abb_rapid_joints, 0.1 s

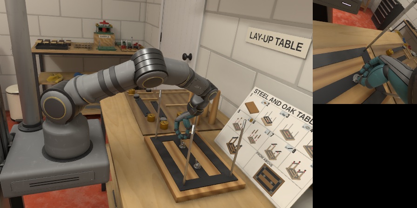R joints 28 58 50 81 -24 69 -97, 491 65 79, 6 -28 -96, -47 84 -28, 11, tips 13 29 104, 20 53 105, 5 52 105. Torso joints 582. Base. Camera 90 -668 571, 32 86 -40, 95 -31 9
MoveAbsJ [28.3,57.8,50.4,80.5,-24.1,69.1,-96.8], vmax, fine, tool0;
g_MoveTo 11.0;
Set_thumb [13.1,28.8,103.6];
Set_index [19.5,52.7,105.1];
Set_middle [5.3,52.2,104.7];
Set_torso [581.9];
Set_base [0.0,0.0,0.0];

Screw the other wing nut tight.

MoveAbsJ [23.6,61.5,52.3,75.8,-34.3,81.9,-126.1], vmax, fine, tool0;
g_MoveTo 17.0;
Set_thumb [12.5,24.6,104.6];
Set_index [20.2,54.2,105.6];
Set_middle [5.2,54.4,105.1];
Set_base [0.1,0.0,0.0];
